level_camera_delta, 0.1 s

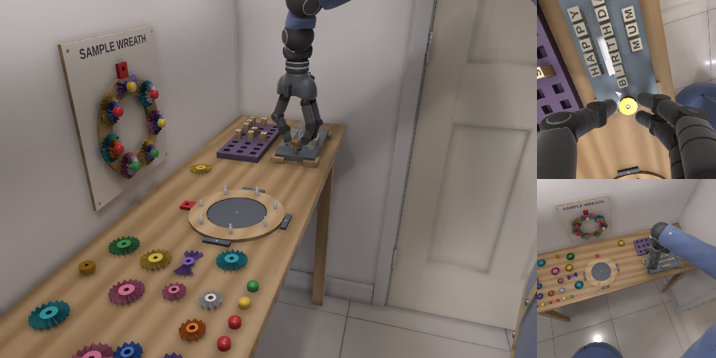R 73 405 1067, 0 100 0, 80 0 -59, 28, tips 0 -26 176, 15 24 178, -15 25 178. Base. Camera 478, 0 45 89, 100 0 0

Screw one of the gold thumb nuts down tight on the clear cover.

R500501499500452500501t500500500i500500500m500500500 B500500500
